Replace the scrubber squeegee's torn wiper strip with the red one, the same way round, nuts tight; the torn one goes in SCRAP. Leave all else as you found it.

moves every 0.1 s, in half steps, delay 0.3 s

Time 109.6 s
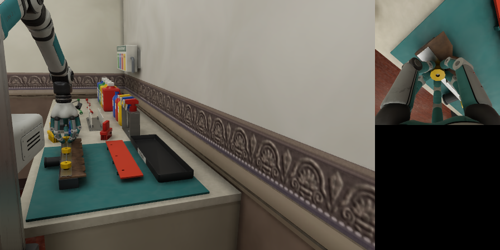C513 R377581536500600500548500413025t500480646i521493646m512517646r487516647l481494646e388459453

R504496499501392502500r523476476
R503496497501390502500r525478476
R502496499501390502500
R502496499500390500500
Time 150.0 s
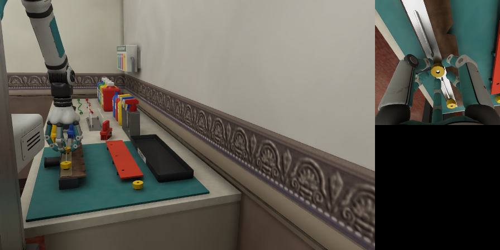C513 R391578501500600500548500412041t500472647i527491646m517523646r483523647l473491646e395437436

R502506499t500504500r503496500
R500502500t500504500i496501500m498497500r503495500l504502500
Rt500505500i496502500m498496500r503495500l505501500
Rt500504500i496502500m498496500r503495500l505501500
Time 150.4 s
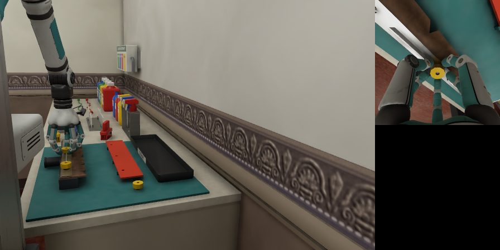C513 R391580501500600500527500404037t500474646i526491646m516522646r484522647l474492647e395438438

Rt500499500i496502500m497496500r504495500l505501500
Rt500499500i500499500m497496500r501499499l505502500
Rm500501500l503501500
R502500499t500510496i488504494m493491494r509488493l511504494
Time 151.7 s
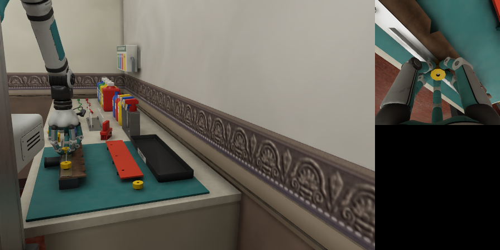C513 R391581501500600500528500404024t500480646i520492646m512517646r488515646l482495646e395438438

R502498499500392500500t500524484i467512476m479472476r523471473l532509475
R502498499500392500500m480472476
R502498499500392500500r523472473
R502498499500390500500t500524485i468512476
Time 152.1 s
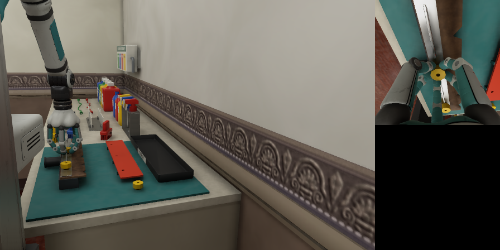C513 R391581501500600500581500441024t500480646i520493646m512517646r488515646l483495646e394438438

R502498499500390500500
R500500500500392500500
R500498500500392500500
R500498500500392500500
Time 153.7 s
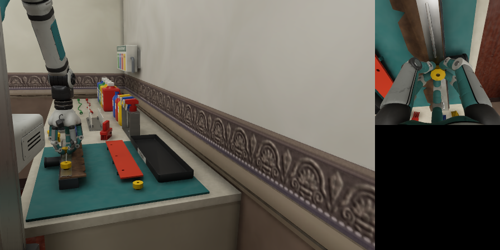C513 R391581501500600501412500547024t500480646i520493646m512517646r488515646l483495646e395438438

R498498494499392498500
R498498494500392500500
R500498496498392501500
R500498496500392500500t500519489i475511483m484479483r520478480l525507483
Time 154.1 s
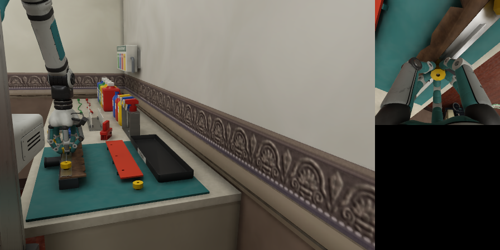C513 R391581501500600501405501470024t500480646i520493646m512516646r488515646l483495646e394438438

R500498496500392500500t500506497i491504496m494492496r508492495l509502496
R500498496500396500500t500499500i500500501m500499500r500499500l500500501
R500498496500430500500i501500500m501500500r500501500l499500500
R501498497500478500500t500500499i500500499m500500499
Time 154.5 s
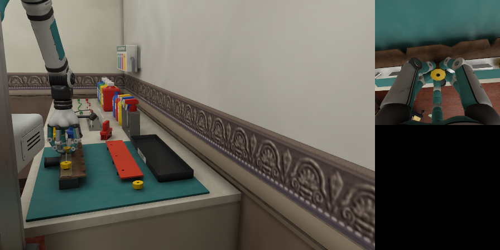C513 R391581501500600501446500416024t500480646i520493646m512517646r488515646l482495646e395438438

R501494497500534500500t500500499i500500499m500500499r500501499l500500499
R501486497500580500500t500498499i502500499m501502499r499502499l498500499
R501484497500602500500t500494500i505499499m504505500r496506499l493498499
R501492497500606500500t500493500i506500499m504506500l492497499
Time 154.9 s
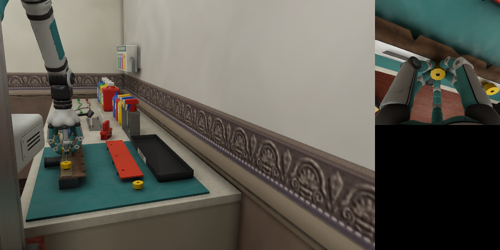C513 R391580501500600500479500402028t500477646i522491647m513518646r486517647l480494647e394438437

R502498499500606500500t500496501i504500501m503504501r498505501
R502500499500606500500l498499501
R502498499500606500500i500500501m500500501
R501498497500608500500t500501500
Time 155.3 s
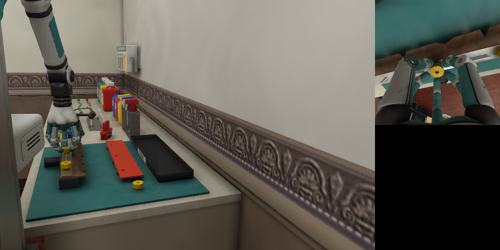C513 R391579501500600500419500441040t500471646i527491646m516522646r483521646l474492646e395437436

R502498499500608500500l501500500
R502498499500606500500
R502498499500606500500
R501498497500606500500
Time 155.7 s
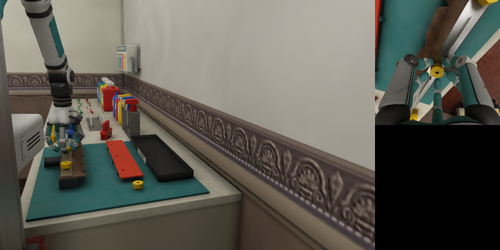C513 R391578501500600500403500525041t500471647i527491647m517523647r483523647l473492647e394437436

R501498497500606500500
R501498497500606500500
R502498499501606502500
R502498499501606502500
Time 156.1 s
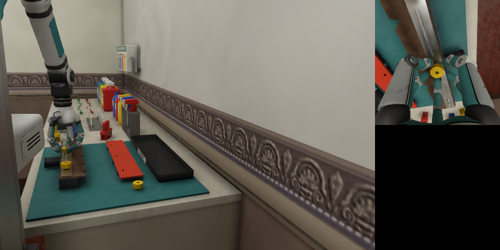C513 R391578501500600500448500586041t500472647i527491647m517523647r483523647l473491647e394437436

R501498497500606500500
R501500497500606500500
R501500497500606500500
R502498499500608500500
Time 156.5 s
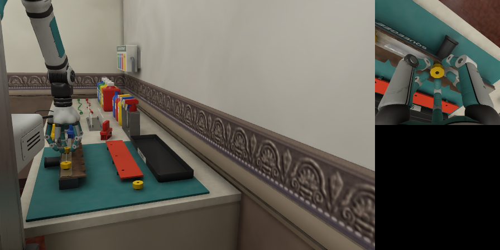C513 R391578501500600500524500597041t500472647i527491647m517523647r483523647l473491647e395437436

R502498499500606500500
R501498497500606500500
R501498497500606500500
R501498497500606500500
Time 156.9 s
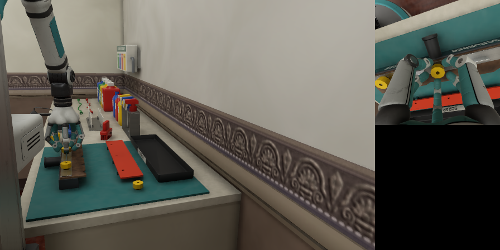C513 R391578501500600500585500552041t500472647i527491647m517523647r483523647l473491647e395437436

R502498499500606500500
R502498499500606500500
R501498497502608499500
R501498497502608499500
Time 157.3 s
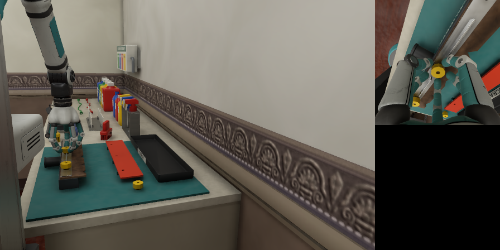C513 R391578501500600500597500477041t500472647i527491647m517523647r483523647l473491647e395437436

R501498497500606500500
R502500499500598500500
R502506499500562500500
R500510500500524500500t500502500i498501500m498498500r501498500l502500500
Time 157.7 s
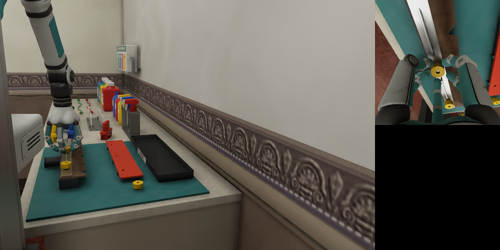C513 R391578501500600500553500415041t500472647i527491647m517523647r483523647l473491647e395437436

R501510497t500505500i495502500m497496500r503495500l505501500
R501506497m497495500
Rt500504501i495502500m497495500r504495500l505502500
Rt500505500i495501500m496495500r504495500l505502500
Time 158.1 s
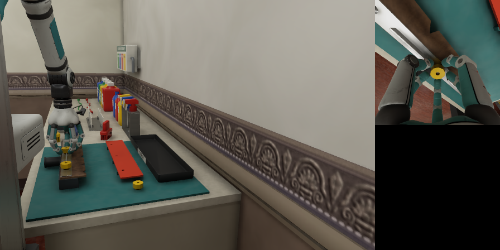C513 R391580501500600500527500404037t500474646i526492647m516522647r484522647l474492647e394438437

R502498499t500505500i495501500m496495500r504495500l505502500
Rt500500499i499500499m499499499r504495499l503501499
R502500499500492500500t500507496i491503495m493491494r506492495l509503495
R502500499500456500500t500517490i477507486m485480485r514481485l522507486
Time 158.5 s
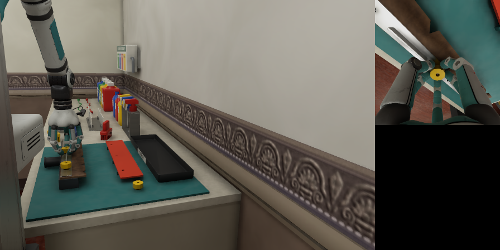C513 R391581501500600500527500404027t500478647i522493648m513518648r488517648l479493647e394438438

R500498500500416500500t500521489i473508483m483477482r516478482l526509483
R500496500501396502500i472508482m483476481r517478481l526509482
R500496500501392502500t500523486i469508478m481473477r520475477l530510478
R500496500500392500500t500525484i466508475m479470474r522472473l533511475
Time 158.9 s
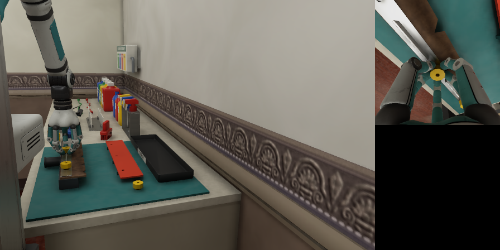C513 R391581501501600500555499417024t500480646i520495646m512517647r488515647l481493646e394438438

R499496498500392500500
R499496498501392502500l533510475
R499496498501392502500
R499496498500392500500
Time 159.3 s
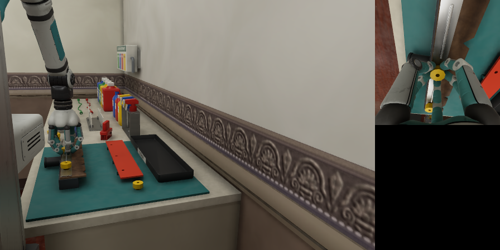C513 R391581501500600500598500481023t500480646i520495646m512516646r488515647l481495646e394438438

R499496498500390500500i466506476r523473473
R499496498500390500500
R499496498500392500500
R499496496500392500500
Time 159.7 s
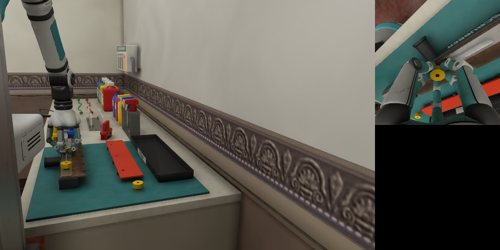C513 R391581501500600500582500557023t500480646i520496646m511517646r488514647l481494646e395438438

R499496496500392500500
R499496496500392500500i466506476m480470474r524474473
R499496496498390501500
R499496496498390501500
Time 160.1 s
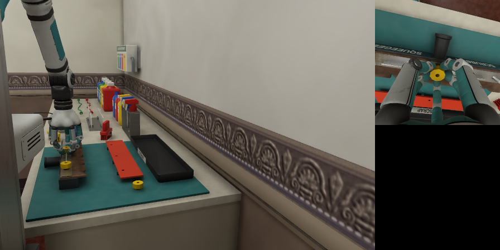C513 R391581501500600501518499598023t500480646i520496646m511516646r488514647l481494646e395438438

R499496496500392500500
R499496496500392500500
R500496496500392500500i466505476m480471475r524474473l533509476
R500496496500392500500
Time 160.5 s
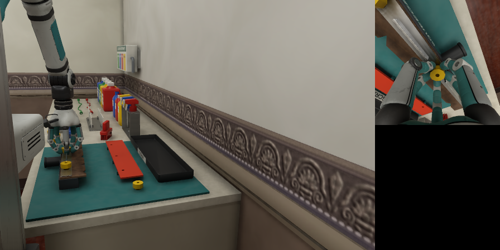C513 R391581501500600500450500587023t500480646i520495646m512516646r488514646l481494646e395438438

R500496496500390500500
R500496496500390500500
R500496496500392500500
R500496496500392500500
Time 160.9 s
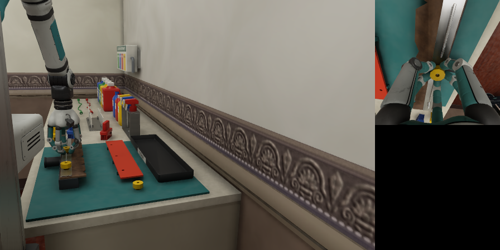C513 R391581501500600500401500515023t500480646i520495646m512516646r489514646l481494646e395438438

R501496497500392500500
R501496497500392500500t500523486i469507479m481474478r521475476l531508478
R501496497500392500500t500511495i484502492m491487492r512488491l515504492
R501496497500392500500t500499500i499500500m500499500r501500500l500501500
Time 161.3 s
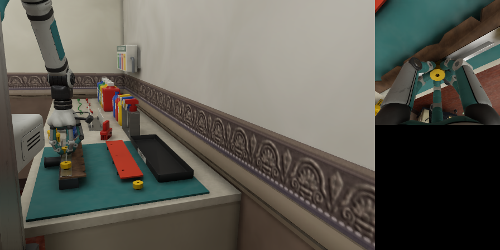C513 R391581501500600500420500440023t500480646i520495646m512516646r489514646l481494646e395438438

R501496497500418500500i500499500m501500500r500501500l499500500
R502496499500462500500i500500499m500500499
R502492499500518500500t500500499i500500499m500500499r500500499l500500499
R502486499500568500500t500499499i501499499m501501499r500501499l499500499
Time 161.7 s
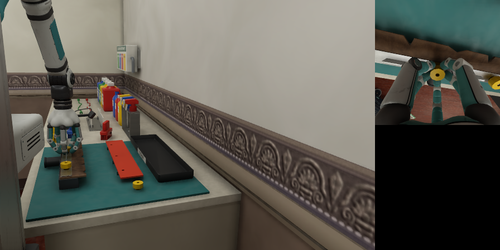C513 R391580501500600500479500402027t500478647i522494647m513517647r487516647l479493647e394438437

R501484497500596500500t500495499i505498499m503505499r497505499l495498499
R501490497500606500500t500493500i506497500m504506499r495507499l494498500
R501496497500608500500i504498500m503505500r495507499l495498500
R502498499500606500500t500498501i502499501m501502501r498504501l498499501
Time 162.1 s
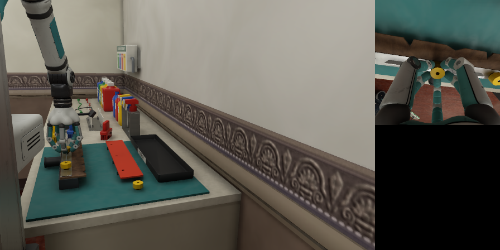C513 R391578501500600500445500417031t500476646i523494646m514519646r487518647l478493646e395437436

R502498499500606500500r500501501
R501498497500606500500t500501500
R501500497500606500500
R501500497500606500500
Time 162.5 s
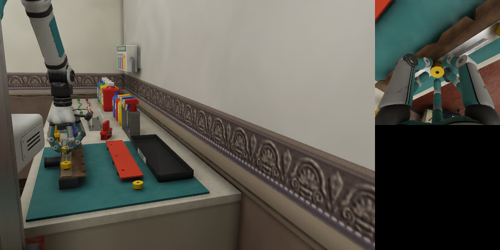C513 R391578501500600500402500480043t500471647i528492646m517523647r483524647l473491646e395437436

R502498499500606500500
R502498499500606500500
R501498497500608500500
R501498497500608500500
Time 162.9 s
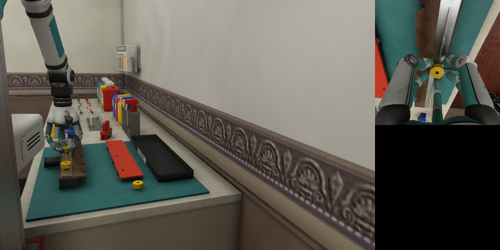C513 R391578501500600500416500555041t500471646i528492647m517523647r483523647l473491647e395437436

R501498497500606500500
R502498499500606500500
R502498499500606500500
R502498499500606500500
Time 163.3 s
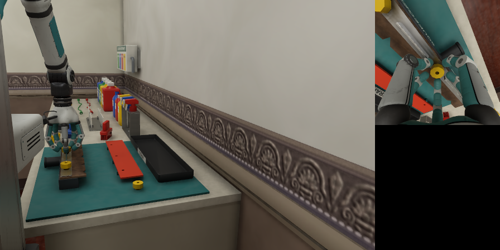C513 R391578501500600500479500598041t500471646i528492647m517523647r483523647l473491647e395437436

R501498497500606500500
R501498497502606499500
R501498497502606499500
R501498497501606502500
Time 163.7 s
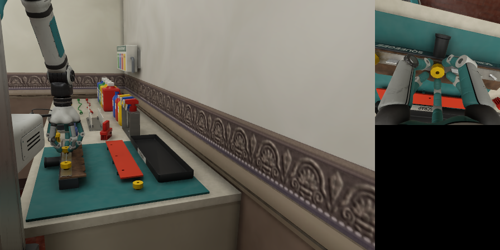C513 R391578501500600500554500584041t500471646i528492647m517523647r483523647l473491647e395437436

R502498499501606502500
R502498499500606500500
R502500499500606500500
R501500497500608500500
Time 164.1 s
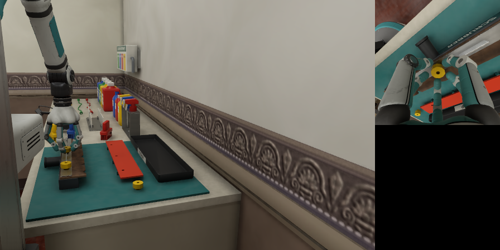C513 R391578501500600500598500522041t500471646i528492647m517523647r483523647l473491647e395437436

R501498497500608500500
R499498498500606500500
R499498498500606500500
R502498499500604500500
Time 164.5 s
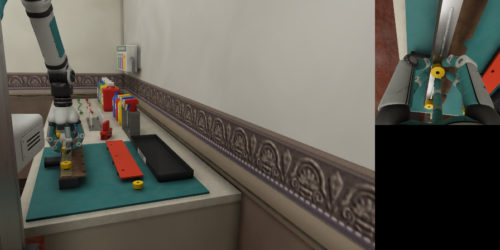C513 R391578501500600500584500446041t500471646i528492647m517523647r483523647l473491647e395437436

R502502499500574500500
R501510497500534500500i499500500m499499500r501499500l501500500
R501512497t500504500i496501500m497496500r503496500l504501500
R502508499i495501500m497495500l505501500
